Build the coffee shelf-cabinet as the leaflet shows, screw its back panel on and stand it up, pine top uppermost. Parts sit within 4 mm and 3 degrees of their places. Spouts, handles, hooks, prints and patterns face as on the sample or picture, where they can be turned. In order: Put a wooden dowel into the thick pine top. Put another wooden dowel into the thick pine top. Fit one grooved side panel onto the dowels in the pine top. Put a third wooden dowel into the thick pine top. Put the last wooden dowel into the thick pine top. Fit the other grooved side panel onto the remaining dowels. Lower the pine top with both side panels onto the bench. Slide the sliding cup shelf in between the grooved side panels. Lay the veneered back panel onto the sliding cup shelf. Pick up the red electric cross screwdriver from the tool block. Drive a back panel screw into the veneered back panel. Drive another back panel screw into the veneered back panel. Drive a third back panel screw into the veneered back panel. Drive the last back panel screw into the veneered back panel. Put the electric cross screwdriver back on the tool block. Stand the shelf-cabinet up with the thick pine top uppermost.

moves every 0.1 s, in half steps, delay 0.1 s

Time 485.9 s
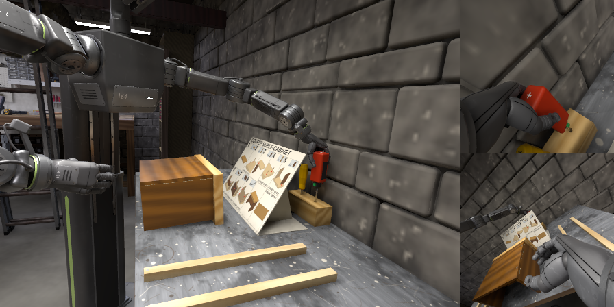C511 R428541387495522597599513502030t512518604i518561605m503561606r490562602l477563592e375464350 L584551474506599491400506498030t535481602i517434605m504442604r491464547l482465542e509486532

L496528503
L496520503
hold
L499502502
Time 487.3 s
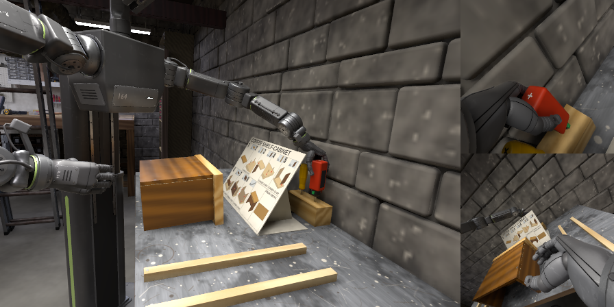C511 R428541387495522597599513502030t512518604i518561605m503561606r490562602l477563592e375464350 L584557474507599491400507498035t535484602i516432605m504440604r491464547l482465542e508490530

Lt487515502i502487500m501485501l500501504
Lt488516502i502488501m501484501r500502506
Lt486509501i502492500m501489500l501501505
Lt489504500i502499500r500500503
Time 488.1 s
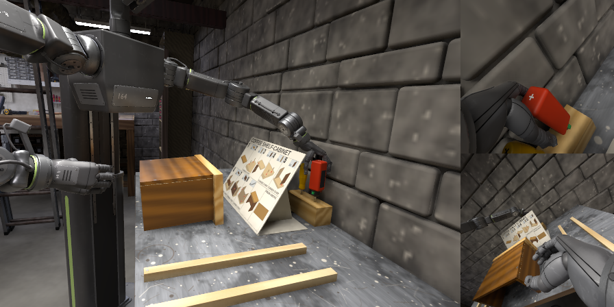C511 R428541387495522597599513502030t512518604i518561605m503561606r490562602l477563592e375464350 L584557474507599491400507498068t514501605i519420607m505421605r491466555l482468549e508490529

Li500498498
Li500500499
hold
L496490503e504490497
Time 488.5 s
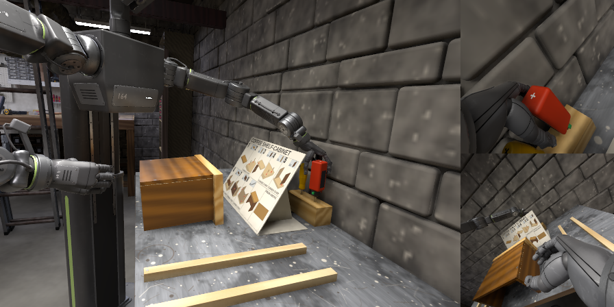C511 R428541387495522597599513502030t512518604i518561605m503561606r490562602l477563592e375464350 L584557474507599491400507498069t513501605i520418605m505421605r491466555l482467550e508490529

L496474503
L498456504
L499440502
L497434501
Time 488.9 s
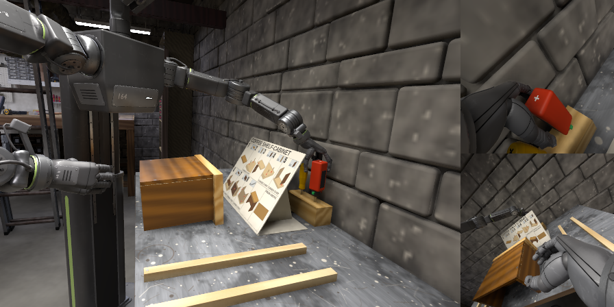C511 R428541387495522597599513502030t512518604i518561605m503561606r490562602l477563592e375464350 L584554474507599491400507498068t513501605i520420605m505420605r491466555l482467550e508487531

L499428502
L497434501
L499442502
L499458502
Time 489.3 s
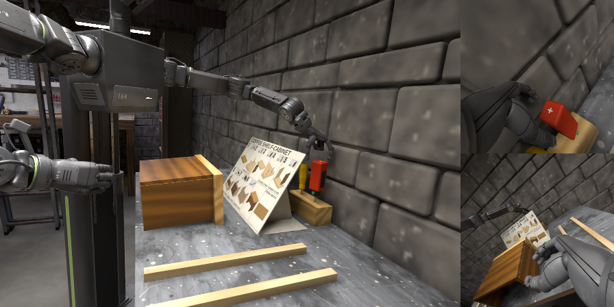C511 R428541387495522597599513502030t512518604i518561605m503561606r490562602l477563592e375464350 L584542474507599491400507498068t513501605i520420605m505420605r491466555l482467550e509482534

hold
hold
hold
hold
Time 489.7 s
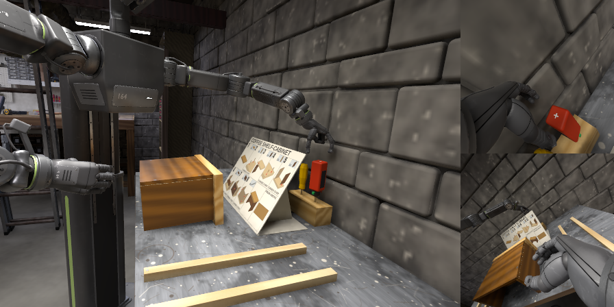C511 R428541387495522597599513502030t512518604i518561605m503561606r490562602l477563592e375464350 L584537474507599491400507498068t513501605i520420605m505420605r491466555l482467550e509480534

hold
Lt500502500i499498501m500498500r500500503l500500501
Lt500506499i499494500m499495500r500499521l501502512
Lt500508499i498493499m499492500r498478543l499492532
Lt500507499i498494499m498492500r498455543l495465539
Lr497447524l493447524
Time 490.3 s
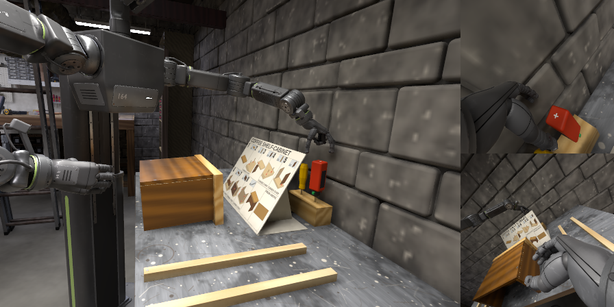C511 R428541387495522597599513502030t512518604i518561605m503561606r490562602l477563592e375464350 L584537474507599491400507498078t513506604i519414605m505416605r491465578l483469564e509480534

Lr500463505
Lm500499500l499478495
Lr501494499l500490495
Re483508502
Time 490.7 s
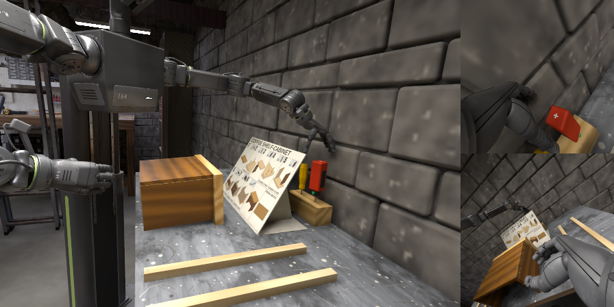C511 R428541387495522597599513502030t512518604i518561605m503561606r490562602l477563592e375464350 L584537474507599491400507498080t513510603i517411604m503411605r489412603l476418589e509480534

Re458524507 Le500494496
Re435538511
Re430544517
Re439544518 Le502498496
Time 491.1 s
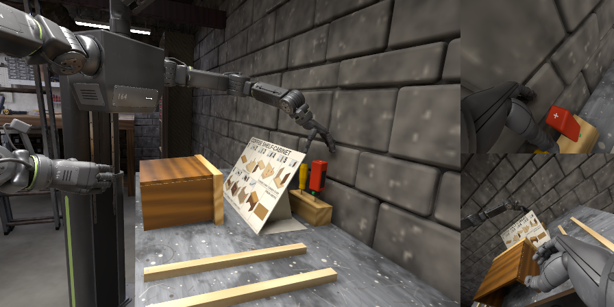C511 R428541387495522597599513502030t512518604i518561605m503561606r490562602l477563592e369467351 L584537474507599491400507498080t513510603i517411604m503410605r490410603l476413586e509479534

Re453536512
Re469528511
Ll500499500
hold
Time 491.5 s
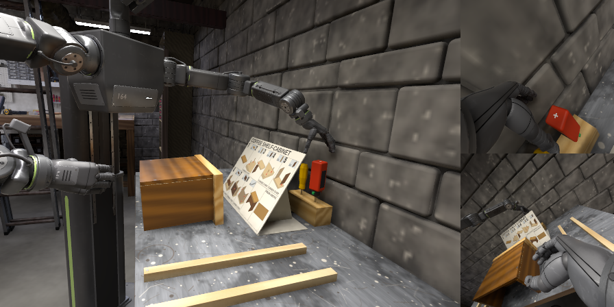C511 R428541387495522597599513502030t512518604i518561605m503561606r490562602l477563592e361474354 L584537474507599491400507498080t513510603i517411604m503410605r490410603l476413586e509479534

hold
L498498504l500499499
hold
hold
Re483516507 Le500500500
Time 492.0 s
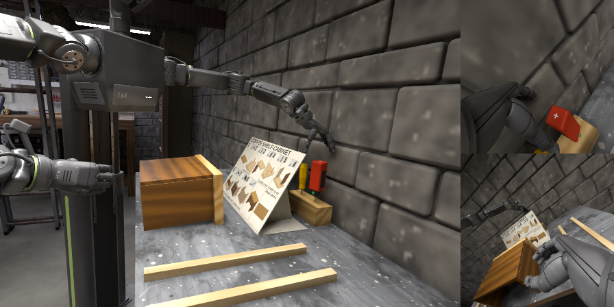C511 R428541387495522597599513502030t512518604i518561605m503561606r490562602l477563592e360474354 L584537474507599491400507498080t513510603i517411604m503410605r490410603l477414587e509478534

hold
hold
R520494501501502498500t500497500i500503500m500503500r500503500l500503500 L487486502490504502500t500497501i500503501m500503500r500503499l500504502
R542488493502508496500t500491500i500509500m500509500r500508500l500507500 L476474503479508505500t500492501i500509501m500509500r500509500l500508504
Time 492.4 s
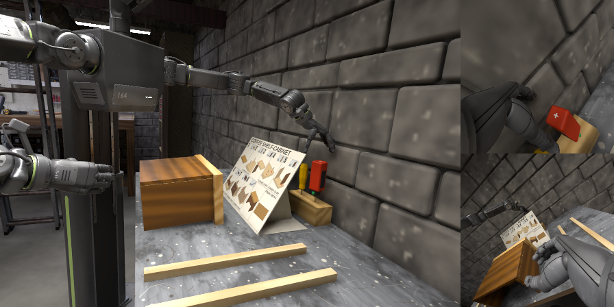C511 R428541387495522597599513502030t512518604i518561605m503561606r490562602l477563592e358475355 L584537474507599491400507498080t513510603i517411604m503410605r490410603l477415587e509478534

R570482483502516492500t500488500i500512500m500512500r500512500l500510500 L462460507463514510500t500489501i500512501m500512500r500511500l500505502
R593476477501520489500r500509500e523534491 L450452510451518513500t500488500i500512500m500512500r500512500l500505502
R612472471502524488500 L442448512439520513500t500496500i500501500m500501500r500505500l499500500
R626466467502528488500 L437450512434522515500t500484500i500507500m500504500r500505500l499501501
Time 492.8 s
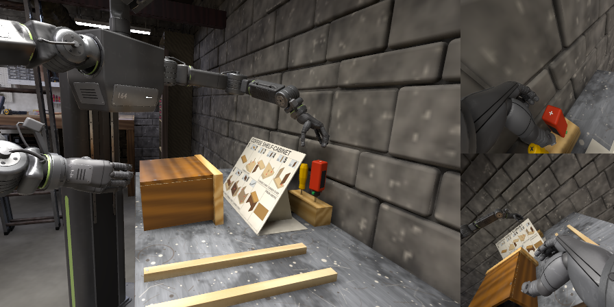C511 R440538384504521598599509494053t512507605i518572605m503572606r489573602l477574592e359480355 L577531474500595469400502506061t513498605i517425605m503423605r490424602l478424591e506478545

R634464464503530486500 L438456510431524516500t500498500i501500500m500501500
R629468466504530488500l500501500 L438462510431524516500t500486499i500507500m500505500
R629470466505530487500 L435470509429524515500t500504500i500500499
R626468467505528487500l500501500 L430472509429524515500m500502500
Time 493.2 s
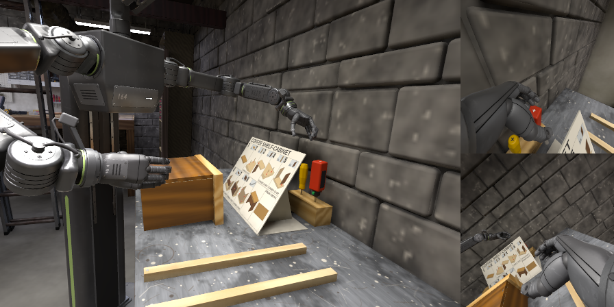C511 R463533378521518596598502478054t512506604i518573605m503573606r489573602l477575592e367488353 L566523474485575436402498520048t513488605i518428606m504426605r490427602l477425592e499480560

R620468468503528486500 L427476507429524515500i500498500
R612470471502526488500 L422476507432522514500
R592478476503524490500 L418476502434522513500
R568482482501518494500 L416476501437520512500e449584521
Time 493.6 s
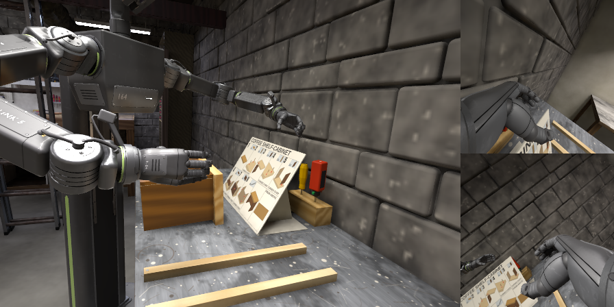C511 R484528372536513592593495464055t512506604i518573605m503573606r489574602l477575592e378495353 L553518474470543415406500534054t513494605i518427605m504427605r490427602l477424592e491489569

R538490488502512496500 L428478500447516511500e453580512
L440482502460512508500e460570504
L462488503477508506500
hold
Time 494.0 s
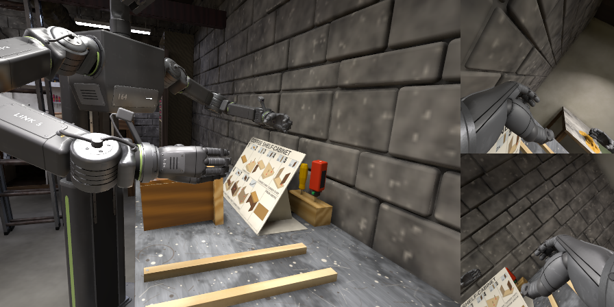C511 R492526370542512590591494458055t512506604i518573605m503573606r489574602l477575592e384498353 L541514474460515410409506541054t513494605i518427605m504427605r490427602l477424592e483501572

hold
hold
hold
R499498502
hold
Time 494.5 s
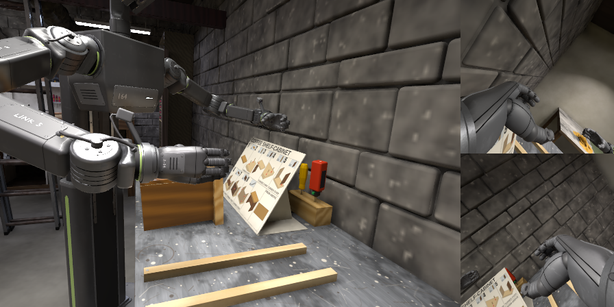C511 R492526370543512590590494458055t512506604i518573605m503573606r489574602l477575592e384499354 L540513474459512410410506542054t513494605i518427605m504427605r490427602l477424592e482503572

B498498506
B495495516
B490490529
B486486540
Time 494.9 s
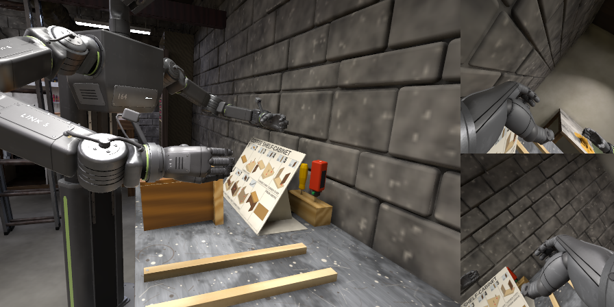C511 R494526373540512591592494460055t512506604i518573605m503573606r489574602l477575592e385499353 L539514478461512409408506540054t513494605i518427605m504427605r490427602l477424592e479503574

B483483550
B481480559
B478477567
B476475573
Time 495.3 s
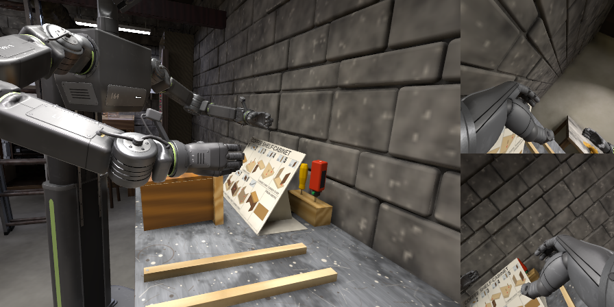C511 R499526385526512596597494475055t512506604i518573605m503573606r489574602l477575592e394498349 L527513496476512404403506525054t513494605i518427605m504427605r490427602l477424592e456503581

B475473578
B475472580
B474471581
B474472580
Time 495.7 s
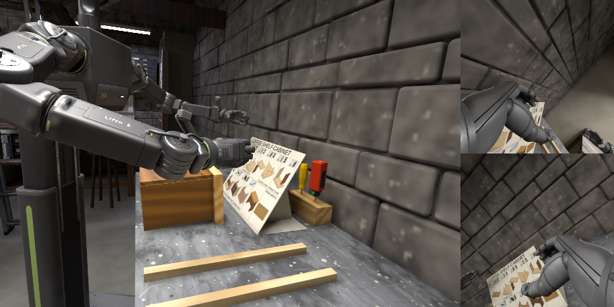C511 R504526405503512599600494497055t512506604i518573605m503573606r489574602l477575592e409499346 L506513519498512401400506503054t513494605i518427605m504427605r490427602l477424592e418503586

B475473578
B477475573
B479477566
B481480558
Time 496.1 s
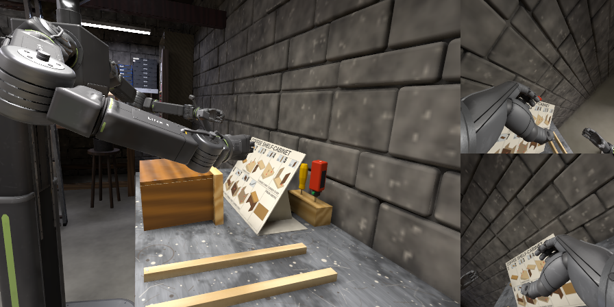C511 R504526425481512598598494520055t512506604i518573605m503573606r489574602l477575592e425499347 L481513537520512403402506481054t513494605i518427605m504427605r490427602l477424592e380503582

B484484549
B487487539
B491491527
B494495515
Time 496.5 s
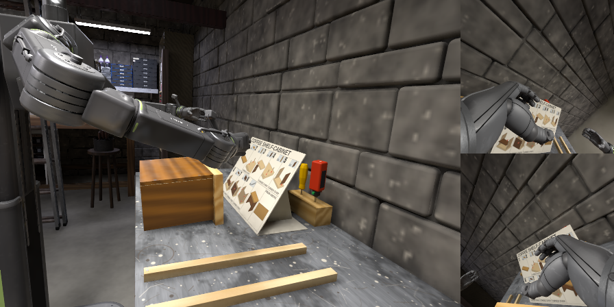C511 R502526437468512594594494532055t512506604i518573605m503573606r489574602l477575592e435499349 L465513544533512406406506468054t513494605i518427605m504427605r490427602l477424592e356503575

hold
hold
hold
hold
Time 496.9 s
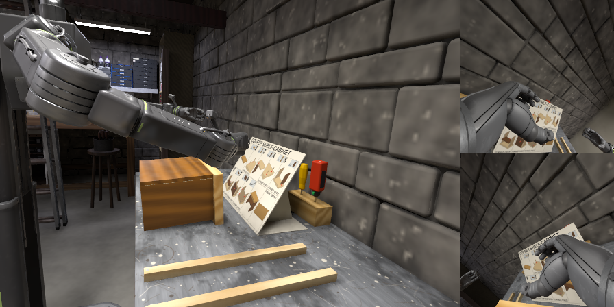C511 R502526438467512594594494534055t512506604i518573605m503573606r489574602l477575592e437499350 L463513545534512407406506466054t513494605i518427605m504427605r490427602l477424592e352503574

hold
hold
R498500499 L496500498
R498508499e501510503 L498508499e503510499
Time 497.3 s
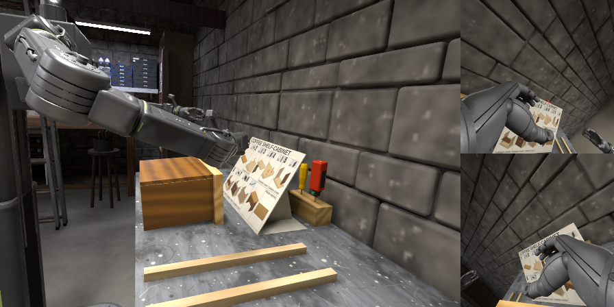C511 R501526438467512594594494534055t512506604i518573605m503573606r489574602l477575592e437499350 L462513545534512407406506466054t513494605i518427605m504427605r490427602l477424592e352503574

R497520501e502522501 L498520499e503522499
R497534501e502536501 L498534499e503536499
R498544499e502546501 L498544499e503548499
R498556499e503556504 L498556499e504556497
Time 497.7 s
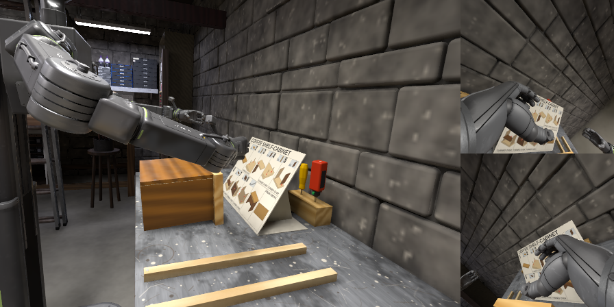C511 R501530438467512594594494534055t512506604i518573605m503573606r489574602l477575592e437502350 L462518545534512407406506466054t513494605i518427605m504427605r490427602l477424592e352506574

R498560499e502558505 L498560499e504560497
R498560499e502558505 L497560501e504558497
R498552499e501552503 L497552501e503552499
R498550499e501552503 L496550500e503550499
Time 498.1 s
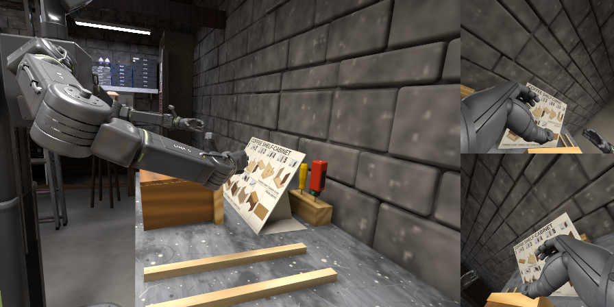C511 R502541438467512594594494534055t512506604i518573605m503573606r489574602l477575592e437511350 L463528545534512407406506466054t513494605i518427605m504427605r490427602l477424592e352516573

R497546501e502548501 L496546498e502548501
R497548501e502552501 L496548498e503552499
R498550499e502552501 L498550499e503554499
R498548499e502552501 L498550499e503552499
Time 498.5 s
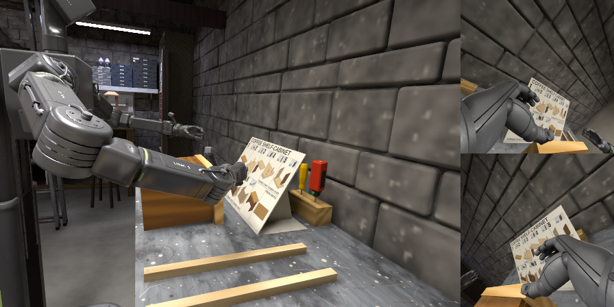C511 R502549438467512594594494534055t512506604i518573605m503573606r489574602l477575592e437520350 L462537545534512407406506466054t513494605i518427605m504427605r490427602l477424592e352525573

R498550499e502552501 L498550499e503552499
R498550499e502552501 L498550499e503552499
R496552498e502554501 L498552499e503554499
R498550499e502554501 L498550499e502552501
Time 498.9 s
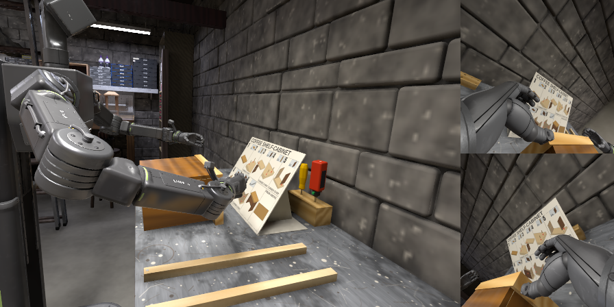C511 R502558438467512594594494534055t512506604i518573605m503573606r489574602l477575592e437529350 L462546545534512407406506466054t513494605i518427605m504427605r490427602l477424592e352534573

R498550499e500554500 L498550499e502554501
R498552499e502556501 L498552499e502554501
R498554499e502556501 L497554501e503556499
R497552501e501556503 L497554501e503556499
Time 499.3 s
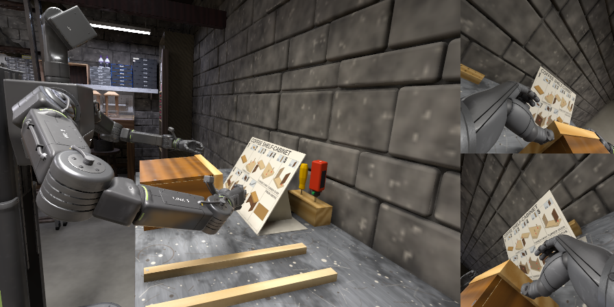C511 R502568438467512594594494534055t512506604i518573605m503573606r489574602l477575592e437538350 L462555545534512407406506466054t513494605i518427605m504427605r490427602l477424592e352543573

R497546501e502552501 L498548499e502552501
R498536499e501546498 L498538499e501546503
R498524499e501532498 L498524499e501532503
hold
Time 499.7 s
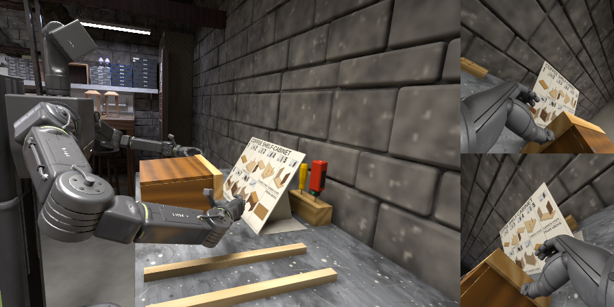C511 R502575438467512594594494534055t512506604i518573605m503573606r489574602l477575592e437547350 L462563545534512407406506466054t513494605i518427605m504427605r490427602l477424592e352552574

hold
hold
hold
R489504499500502500500 L500514491
R483504498 L504530484e508534484
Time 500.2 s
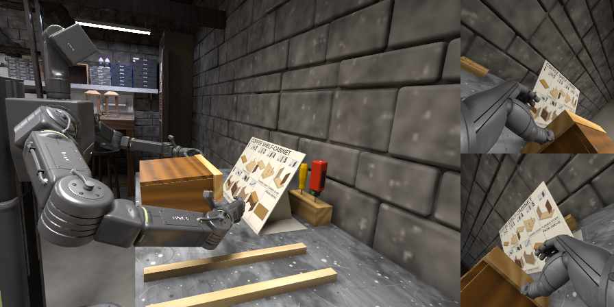C511 R502576438467512594594494534055t512506604i518573605m503573606r489574602l477575592e437549350 L462564545534512407406506466054t513494605i518427605m504427605r490427602l477424592e352554574

L509548475500502500500e512556472
L510558472e517568464
L509556473498502499500e516566461
R497500501 L508546477e511554465
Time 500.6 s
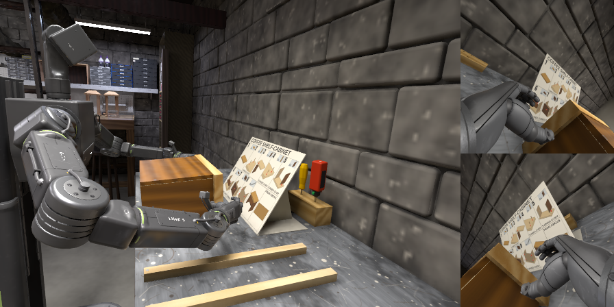C511 R500577438468512594594494533055t512506604i518573605m503573606r489574602l477575592e436549349 L464572541533512407406506467054t513494605i518427605m504427605r490427602l477424592e353561570

L503528486
hold
hold
hold
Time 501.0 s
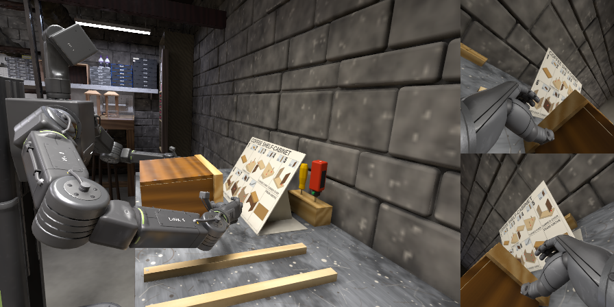C511 R500577438468512594594494533055t512506604i518573605m503573606r489574602l477575592e436549349 L465577539533512406406506467054t513494605i518427605m504427605r490427602l477424592e355568566

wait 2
R494498512501502498500 L503498486
R489498526 L508498472
R486498536 L511498463
R487498538 L511498463501500498500
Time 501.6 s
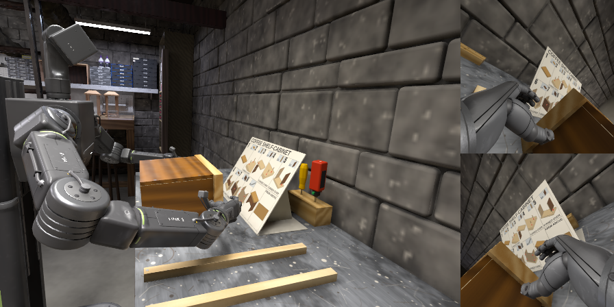C511 R499577441469511594594493532055t512506604i518573605m503573606r489574602l477575592e436550349 L466577536533512406406506467054t513494605i518427605m504427605r490427602l477424592e355569565

R488500536 L510500464
R487498534 L510500469
R487498529 L509498471
R489498526 L508498472
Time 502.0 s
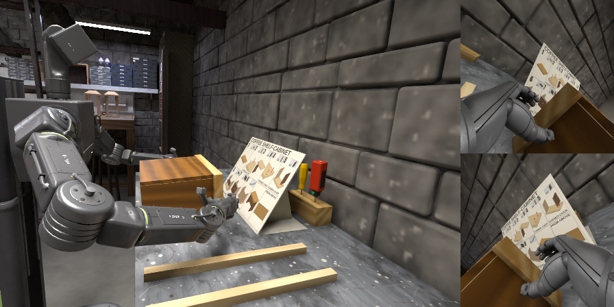C511 R497577447469511594594493532055t512506604i518573605m503573606r489574602l477575592e437552351 L468577530533512406406507467054t513494605i518427605m504427605r490427602l477424592e357570564

R491500518 L504498479
hold
hold
hold
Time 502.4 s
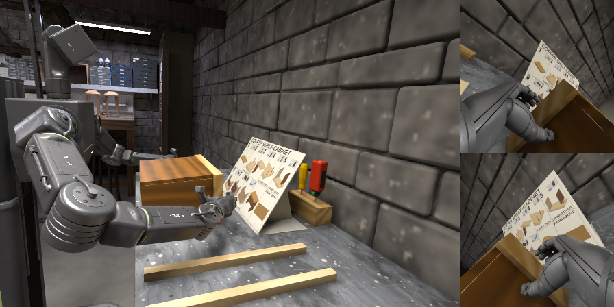C511 R496577450469511594594493532055t512506604i518573605m503573606r489574602l477575592e437553352 L469577527533512406406507467054t513494605i518427605m504427605r490427602l477424592e358570564

Rt500503500i500497500m500497500r500497500l500498500 Lt500499500i500502500m500503500r500502500l500503500
Rt500505500i500495500m500495500r500495500l500496500 Lt500497500i500505500m500505500r500505500l500506500
Rt500505500i500495500m500495500r500495500l500496500 Lm500505500
Rt500505500i500495500m500495500r500495500l500496500 Li500505500m500505500r500505500l500505500
Rt500504500i500495500m500494500r500495500l500496500 Lt500497500i500505500m500505500r500505500l500505500
Rt500504500i500495500m500494500r500495500l500496500 Li500505500m500505500r500505500l500506500
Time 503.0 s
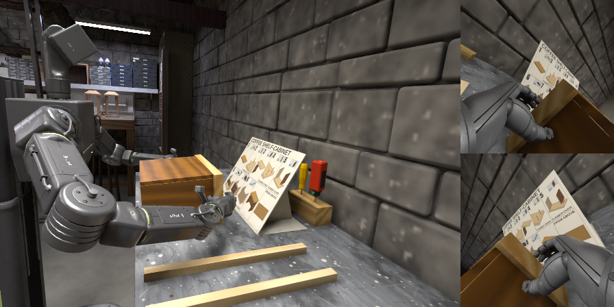C511 R496577450469511594594493532044t512511604i518568605m503568606r490568602l477570592e437553352 L469577527533512406406507467047t513492605i518432605m504432605r490432602l477431592e358570564

Rt500504500i500495500m500494500r500495500l500496500 Lt500497500i500505500m500505500r500505500l500505500
Rt500504500i500495500m500494500r500495500l500496500 Lt500496500i500505500m500505500r500505500l500505500
Rt500504500i500495500m500494500r500495500l500496500 Lt500496500i500505500m500505500r500505500l500505500
Rt500504500i500495500m500496500r500495500l499496500 Lt500495500i500505500m500505500r500506500l500505500
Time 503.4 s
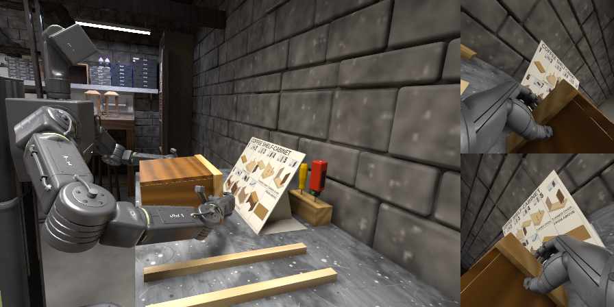C511 R496577450469512594594493532033t513515604i518561605m503560606r490562602l477565592e437553352 L469577527533512406406507467037t513488605i518438605m504439605r490438602l477438592e358570564

Rt500504500i500495500m500500499r500495500l499496500 Lt499494500i500505500m500505500r500506500l500505500
Rt500499500i500494500r500495500l500495500 Lt499494500i500506500m500503500r500506500l500505500
Rt501507499i500497499m500496499r500494500l500492500 Lt500494500i500506500m500500499r500501500l500505500
Rt502521494i499491497m500492498r500497499 Lt501491498i500503499m500502499r500502499
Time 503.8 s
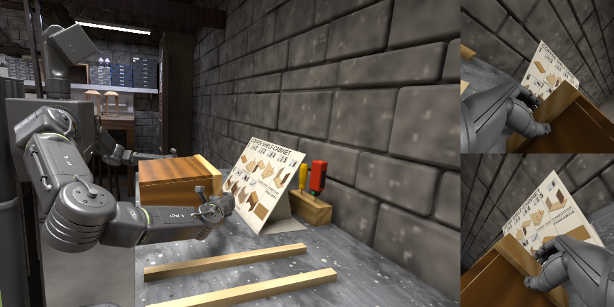C511 R496577450469511594594493532028t513517605i518557606m503558605r489557603l477560592e437553352 L469577527533512406406507467027t513484605i518444606m504443606r490444603l477444592e358570564

Rt503534488i499486495m500490497r500496499 Lt502477494i500509497m500506498r500504499
Rt504535486i499485495m501491497r500495498 Lt503466487i499515494m500509497r500505498
Rt504535486i500484495m501490497l500498500 Lt504464486i499517494m500509497
Ri500484494r501495498 Lt504464485i499518494m500510497r500505498l500502500
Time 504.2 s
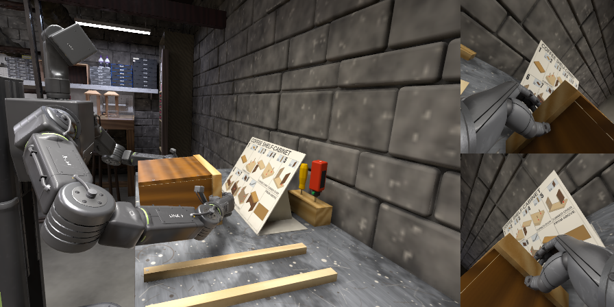C511 R495577450469512594594493532024t513519604i517555605m503556605r489556602l477553592e437553352 L469577527533512406406507467024t513482605i517445605m503445605r490445602l477447592e358570564

hold
hold
Li500518493
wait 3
R501496503 L501498503
R499486502501500494500 L499488502503500495500
R499474502504500488500 L499474502506500489500
R496460500505500482500 L496460500507500483500
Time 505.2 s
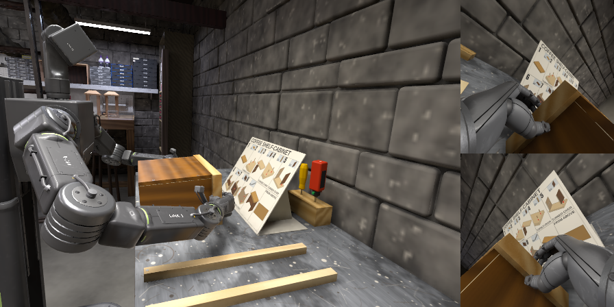C511 R496577450469512594594492532024t513519604i518555605m504555605r490556602l477552592e437553352 L469577527533512406406508467024t512482605i518446605m503445605r489445602l476449592e358571564

R492448498508500480500 L492450498507500479500
R490446497508500480500 L490452497506500480500
R492454498507500481500 L492456498505500482500
R496470498 L496470500
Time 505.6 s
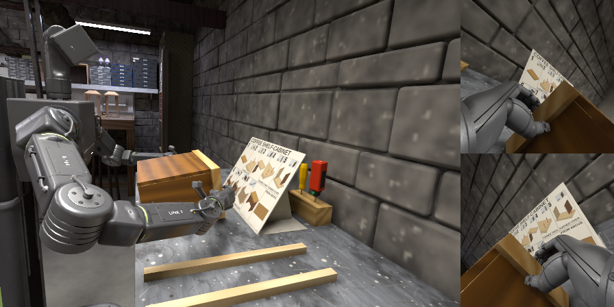C511 R495570450470512595593481532024t512519604i518555605m503555605r490556602l477552592e436552350 L469570527535512407407519468024t512482605i517445605m503445605r489445602l476449592e357571563

L497484501501500494500
hold
hold
hold
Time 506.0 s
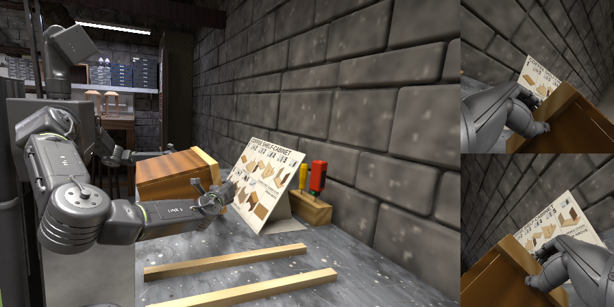C511 R495567450470512595592476532024t512519604i518555605m503555605r489556602l477552592e435552350 L468567527535512407408524468024t512482605i517445605m503445605r489445602l476449592e357572563

R492478498504500488500 L494480499503500490500
R489462499507500479500 L490464497507500479500
R484446496511500470500 L487448495511500470500m501510495r501504499e502514488
R482442495513500466500 L483444493511500465500e502518483
